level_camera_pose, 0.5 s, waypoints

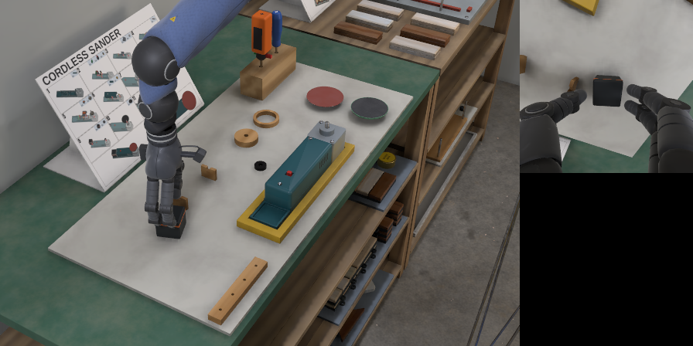R -197 1077 1213, 0 100 1, -18 1 -98, 66, tips 0 -45 177, 15 44 178, -15 44 178. Base. Camera 1158, 0 63 77, 100 0 0
R451769553500600501482501402066t500500500i500500500m500500500 B500500500

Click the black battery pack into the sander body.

R450775553500600501483501401067m500500501
